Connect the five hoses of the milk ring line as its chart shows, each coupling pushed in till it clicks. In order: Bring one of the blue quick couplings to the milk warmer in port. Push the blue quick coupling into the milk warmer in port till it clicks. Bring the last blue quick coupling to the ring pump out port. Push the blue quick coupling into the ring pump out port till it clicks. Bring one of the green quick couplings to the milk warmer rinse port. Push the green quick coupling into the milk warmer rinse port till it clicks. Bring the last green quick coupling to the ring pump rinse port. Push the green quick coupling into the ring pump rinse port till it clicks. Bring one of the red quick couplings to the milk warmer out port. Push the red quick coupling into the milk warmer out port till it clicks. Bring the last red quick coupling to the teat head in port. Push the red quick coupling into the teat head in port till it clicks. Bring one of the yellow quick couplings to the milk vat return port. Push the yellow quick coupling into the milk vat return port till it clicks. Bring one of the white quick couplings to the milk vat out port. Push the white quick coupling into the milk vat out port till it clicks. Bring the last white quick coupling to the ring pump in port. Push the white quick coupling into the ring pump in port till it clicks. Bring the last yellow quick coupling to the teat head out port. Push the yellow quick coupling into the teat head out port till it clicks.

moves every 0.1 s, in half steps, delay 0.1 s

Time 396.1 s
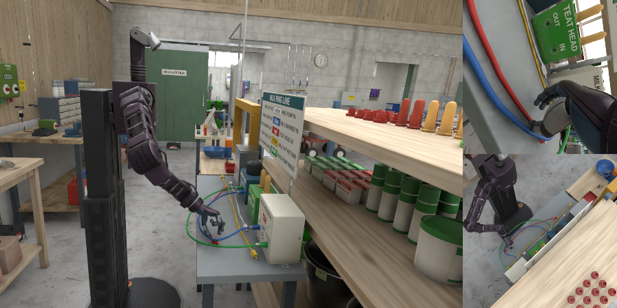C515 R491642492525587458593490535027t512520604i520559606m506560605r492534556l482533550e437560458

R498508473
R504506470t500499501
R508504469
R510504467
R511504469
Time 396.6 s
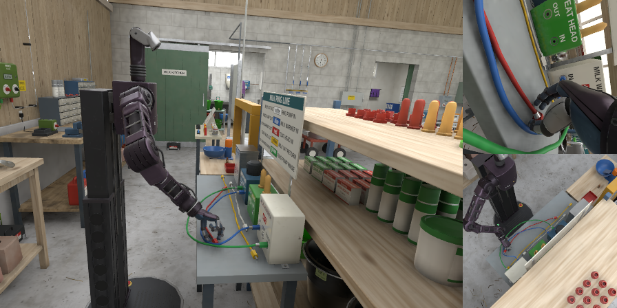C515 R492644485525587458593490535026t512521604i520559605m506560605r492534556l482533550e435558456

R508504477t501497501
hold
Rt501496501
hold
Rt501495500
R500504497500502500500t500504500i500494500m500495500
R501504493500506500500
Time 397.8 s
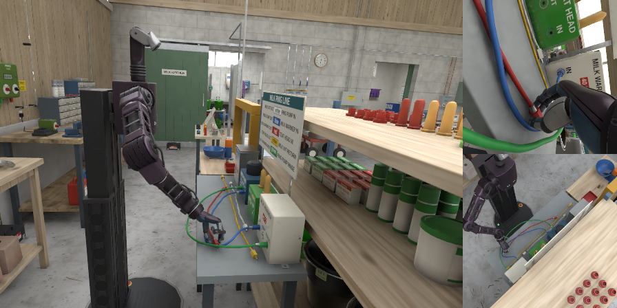C515 R493643481524587457594489532017t513524605i520555606m506553606r492534556l482533550e435557455

Rt501520493i498487496m499491496r500500497l501500498
R499504499t502526490i498484495m499488495
R497502500t502524490
R500496514499498501500r500500498l501500498
R506492540499494501500r500500498
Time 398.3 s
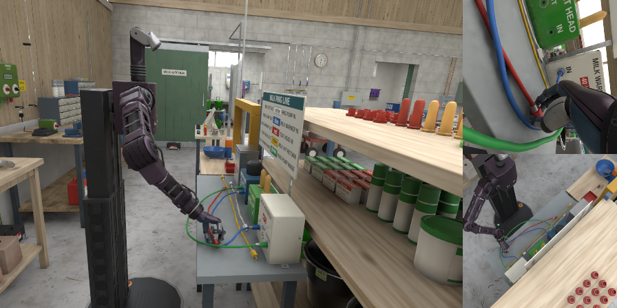C515 R493643481524587457594490532013t514527604i520553606m505553605r492533553l482533548e435557455

R515488565500488500500t501520493i498488496m500490496r500500498l500500498e523508514
R519488578500484500500t501517494i498489496m500492496r500500498l500500498
R520492579500482500500r500500498
R519494572500484500500i498489497r500500498l500501498
R515494554500488500500r500501498
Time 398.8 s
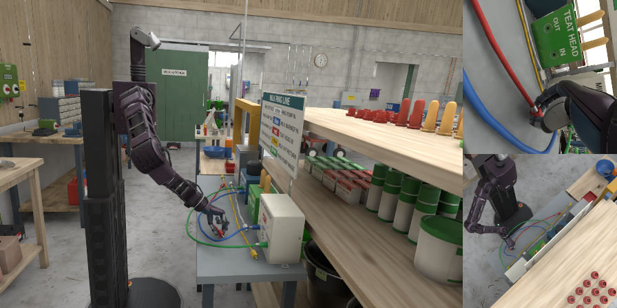C515 R497641497529587460590490543014t513526604i520553606m506553605r492533550l482533545e440559459

R506496528
R502498510
hold
Ri498489496r500501499l500501499
R500494500
R501464501500508500500
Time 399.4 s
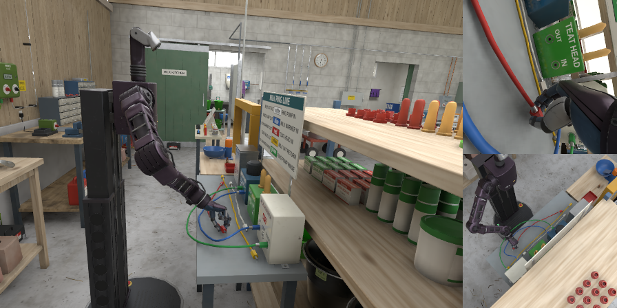C515 R499641502530587461588490546014t513526604i520553606m506553605r492534548l482534544e442561461

R504430496500516500500
R507416476500522500500m499492497r499501499
R511424449500524500500
R512454419500522500500t502520493i498488496m499491497
R513480398500520500500t502522491i498487495m500490496
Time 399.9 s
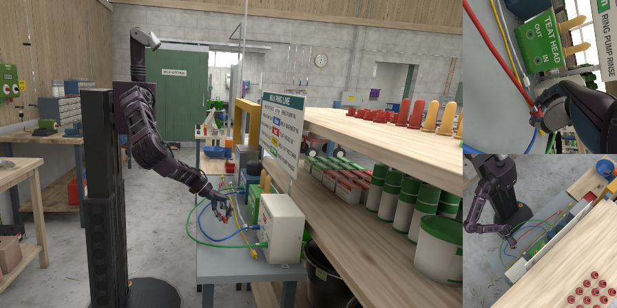C515 R500627497525587458593490534014t513526604i520553606m505552605r491536547l482535543e441554456

R515496385500518500500t502524490i498486495m500489495e477452472
R515498382497516500500
R512498391497512500500t502517494i498490497m499492497
R509498408497504503500
R504498442494486503500
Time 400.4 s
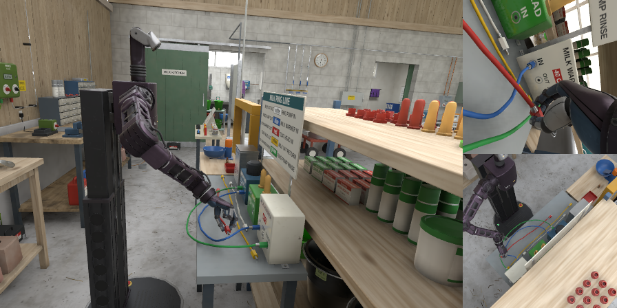C515 R503624469518587454597490521013t512527604i521552606m505553605r491536547l482535543e435543450

R500498475493470504500i498489496m500492497
R496498499492462506500t502519494m500491497
R496498507492460506500t502517494m500492497
R496500510492460506500t502518494
R494500509492460506500
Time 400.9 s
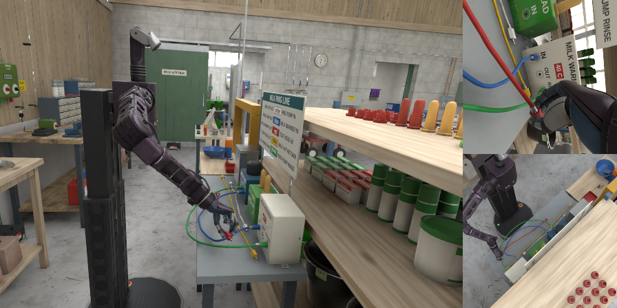C515 R504624462527585454589497545014t513526605i521552606m505552605r491536547l482535543e431538447

R494500511492460506500
R494498514492460506500
R496498513492460506500
R496498513492460506500
R496500513492460506500
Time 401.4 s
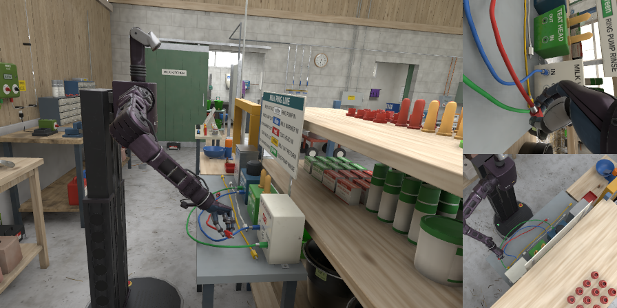C515 R503624464537583458571504570014t513526605i521552606m505552605r491536547l482535543e430537447

R499500513492462506500
R499500513492462506500
R502502516492460506500
R503502514492460506500
R506502514492460506500
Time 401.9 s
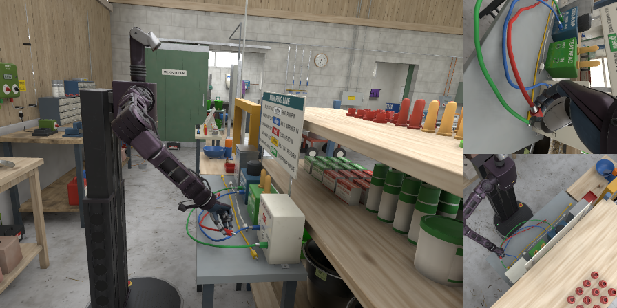C515 R503624467546582466543513589014t513526605i521552606m505552605r491536547l482535543e433534447

R510504513492460506500t502519493
R516510515490460507500t501518494
R531516520492460509500
R547522524493462507500
R560526525492464506500
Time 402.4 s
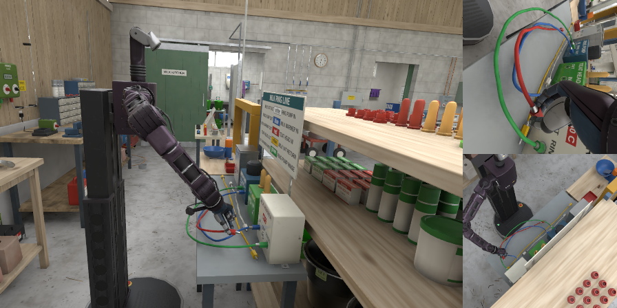C515 R507627471551583477509521597014t513526604i521552606m505552605r491536547l482535543e444532451

R565528525492466506500
R562518519494478503500
R554510514499490501500
R531504508
R511500506
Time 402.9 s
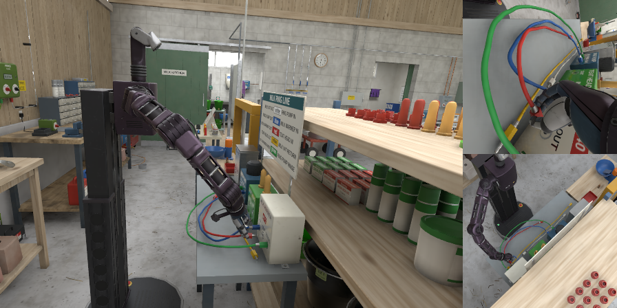C515 R522632476552584485486525596014t513526604i521552606m505552605r491536547l482535543e460540463

R500498503499500499500
hold
hold
R504498501500494497500
R509498503500490497500
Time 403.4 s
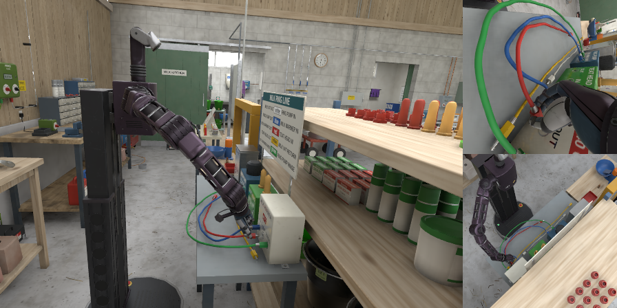C515 R524632476553584485486526596014t513526604i521552606m505552605r491536547l482535543e461540465

R509498503500492497500
R509498503
R511498503500498500500
R514498503
R516498504500496500500
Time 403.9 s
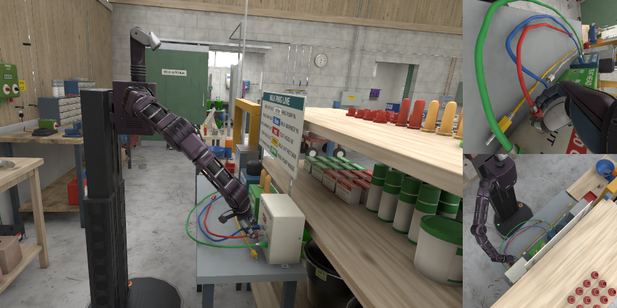C515 R526632477555583488482526595014t513526604i521552606m505552605r491536547l482535543e462542467

R516498504499494501500
R516498504499494501500
R518496504500496500500t500520493i497488496m500491497
Rt500522492i497487495m500490496
Rt499523491i497486495m500489496
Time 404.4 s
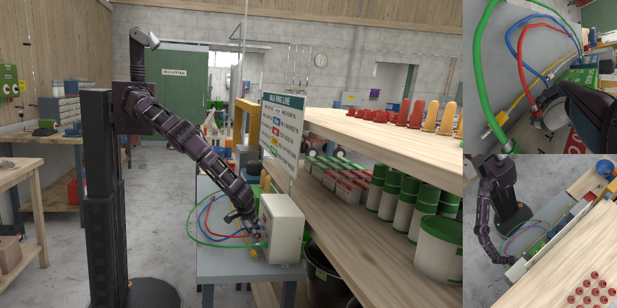C515 R529632477554583490478526594012t515527604i521552606m505552605r491536547l482535543e465545471

R507500501m499489495
R507498501
hold
hold
R504498501t499512496i499493498m500494498
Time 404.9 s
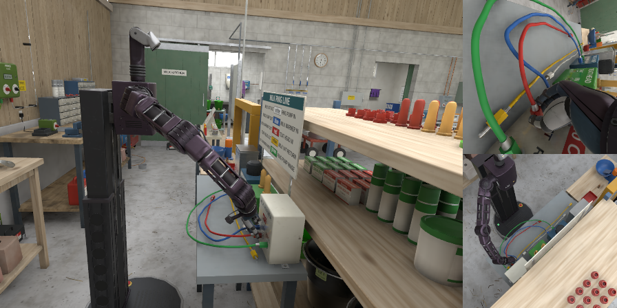C515 R530632477554583490477526594012t515528604i520552606m505552605r491536547l482535543e465546471

R499498501t499500500i500499500m501500500
R486500500499502499500t500498500i500502500m500502500
R470500499499506499500t500496500i500504500m500504500
R460500498t500496500i500504500m500504500
R465498499501506499500t500497500i500503500m500503500
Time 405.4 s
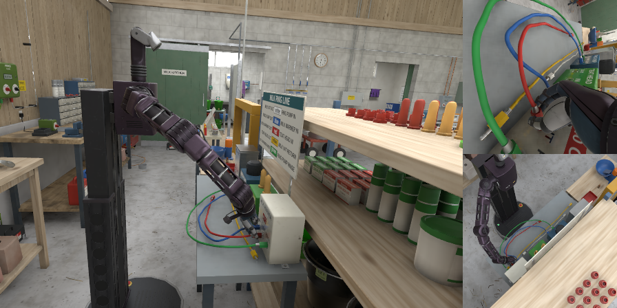C515 R528633477555583489479526594017t515525605i521554606m505555605r491536547l482535543e463543468

R477498500i500502500r500500501l500500501
Rt499499500r500500503l500500502
Ri499501500r500499503l500499502
Rr500498505l501498505
Rt499499500r500500503l500499503
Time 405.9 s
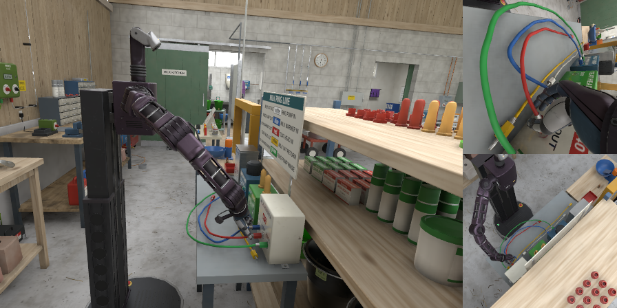C515 R523633477555583488482526595023t514522605i521558606m505557605r491535549l482535544e460541464

R499498504t499506500i500493500m500496501r500499505l501499505
R500500506
R501500507i500493499m500495500
Rt500505499i500492499m500494499
Rt500505500m500494500
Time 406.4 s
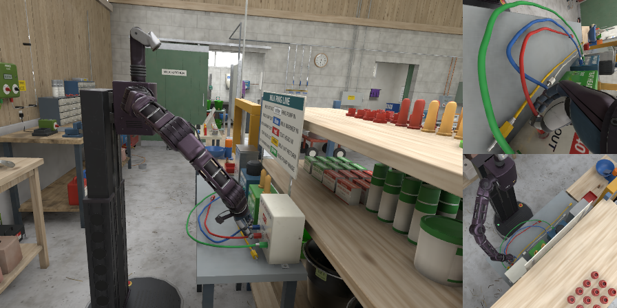C515 R524633477555583488482526595013t513527605i520552606m505554606r491534555l482533550e460542465

Ri500495500m500495500
Rt500499500i500494500m500495500
Ri499493499m500494499
Ri499492498m500494499
R499498501499500499500i499492498m500494500
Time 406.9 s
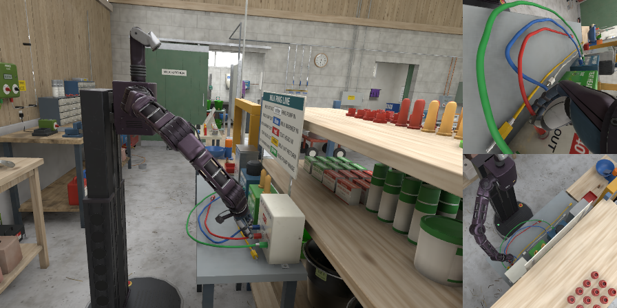C515 R524633477555583488482526595007t513527605i521546607m505546606r491534555l482533550e460542465

R501498501t500511497i498494498m499497498l500500499
R503496500r500500499
R507496501t500513497i497495498m499498498l500500498
R511496503i498494498r500500498
R518498504
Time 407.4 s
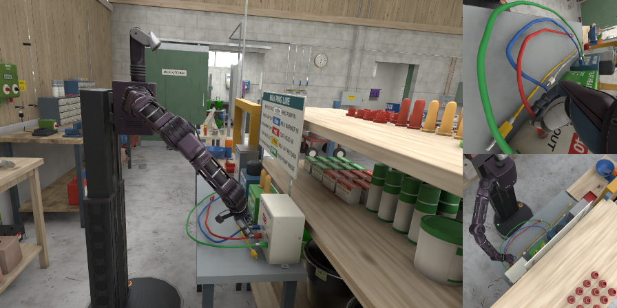C515 R524632477555582488482526595005t513527605i520544606m505544605r491534555l482533549e460541464

R526498505
R531496505t500512496i498492497m500496498
R538496507t500513496i497491497m500495498
R542498505t500514496m500494498r500501499l500501499
R547498507t500515495i497490496m499493497
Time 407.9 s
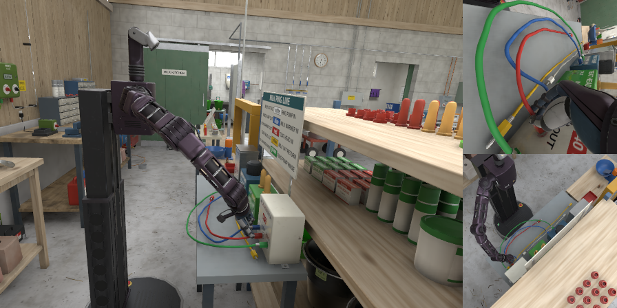C515 R525632477554583488482526595005t514528605i521545606m505545605r491534553l482533548e462543467

R547498507t500516495i497489496
Rt500518494m499492497
R530500504t500518493i496487495m498491496
R514502503t500519493m498490496
R507502501t500521492i495486495r500500499
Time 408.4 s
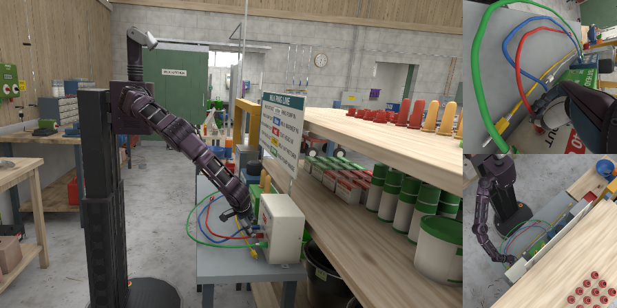C515 R526632478554583488481526595005t515529605i522546607m507546605r492534552l482534547e464544469

Rt500522491m499489495l501500499
Rt500523491
Rt500525490i494486494m499489495
Rt501526489i494485494m498488494
Rt502527488i496483493m498487493
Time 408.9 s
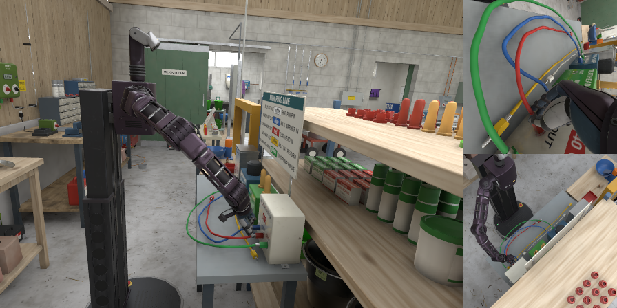C515 R526632478555583488482526595004t514528605i520545606m506545605r492534552l482534547e462542466

Rt502528487i500482492
Rt501529486i498482492m499486492r500500499
Rt501530486l500500499
Rt500526489i497484493m500488494
Rt500527488i496483492m499488493
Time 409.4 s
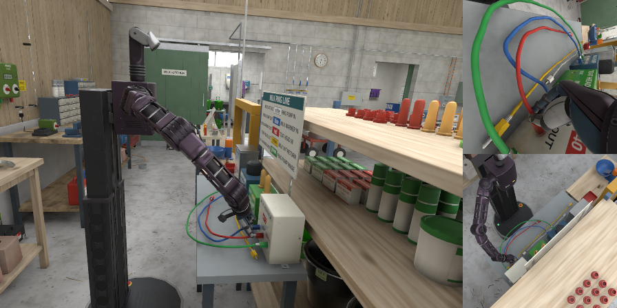C515 R526632478555583488482526595003t516529605i520545606m505544605r492534551l482534546e462542466

R510502501i495483493
R501502501t497518493i495491496m497493495r500500501l500500501
R496500501t495502498i497504499m498506499r500500503l500499502
R496500501t495492499i499515500m499514499r500500504l501498503
R494494503500502500500t496491500i500515499m500516501r500500504
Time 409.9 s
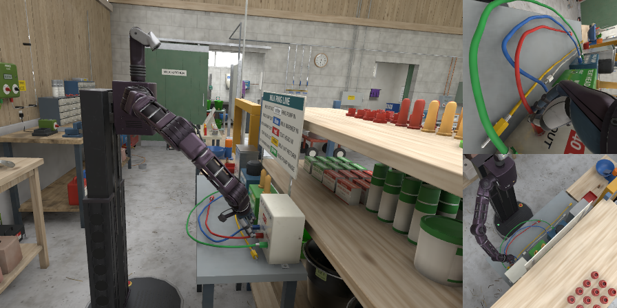C515 R526632478555582488482526595004t517528605i520545606m506544605r492534552l482534547e461542466

R483472503503506503500t496489500i499514498r500500502l500500501
R472452503507510507500t499495500i499505499m499504500r500500501l500500501e471460466
R466452509514516511500t500499500i500501500m499501500e469464466
R469466517517522514500l500500501e474478475
R473478524519528515500i500499500l500501501e477488480
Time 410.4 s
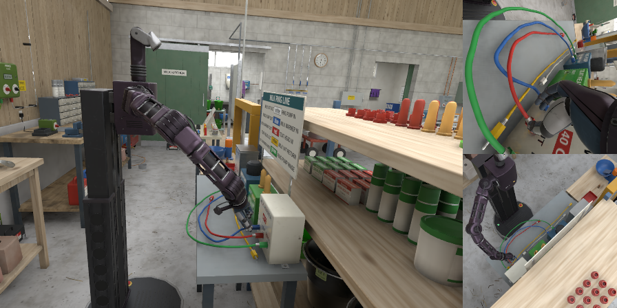C515 R521625478551585488488521597029t512518604i520561605m505559605r492534555l482532549e457535460

R476484527519530518500i500499500e483492486
R476486530521528518500
R475488531521528518500
R476490536520530517500
R479490538520530517500
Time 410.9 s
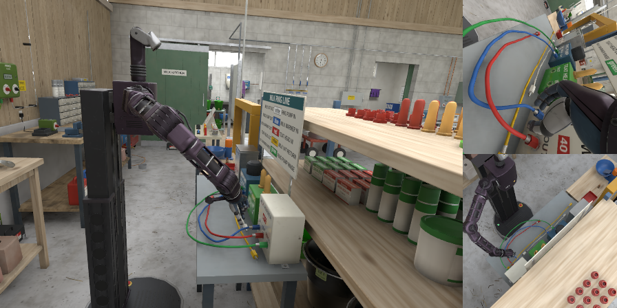C515 R515621485535593493510504599028t513519604i520559605m505560605r492534555l482533550e453533457

R481492543520528517500
R481496548520528517500
R483498554521530518500
R482498555521530518500
R482498555520528517500
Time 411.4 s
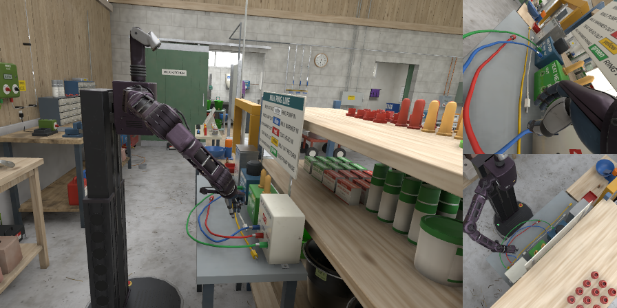C515 R510620496520598502536490593028t513519604i520559605m505560605r492534555l482533550e452532456

R482500555520528517500
R484500557520528517500
R485500555520528517500
R483498554520530517500
R482500555521530515500
